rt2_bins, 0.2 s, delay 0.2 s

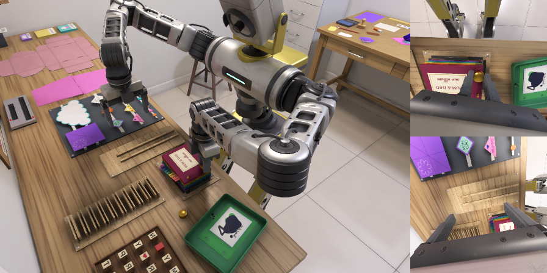R 376 -205 157, 0 0 -100, -100 7 0, 110. L 274 48 64, 0 0 -100, 27 96 0, 23. Base. Camera 625 476 697, -47 -56 -68, -77 64 0

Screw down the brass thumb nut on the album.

0 128 128 128 128 128 128 0 128 128 128 128 128 37 215 128 128 128
